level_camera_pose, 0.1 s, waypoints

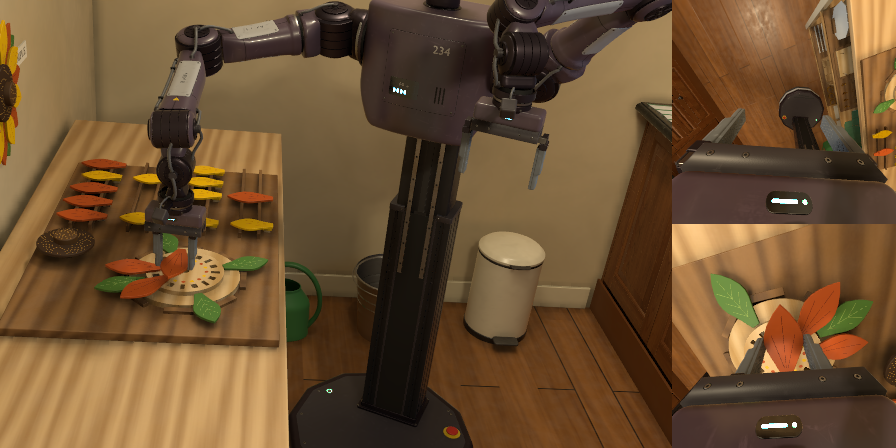R -236 880 1457, 0 100 0, -100 0 8, 54. L 332 559 1304, 0 100 0, -93 0 37, 110. Base. Camera 980, 5 46 88, 99 -10 0
R441720614500600500400500508054 L583640576500600500407500537110 B500500500

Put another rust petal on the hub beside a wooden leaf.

R444721605499600500400499496043
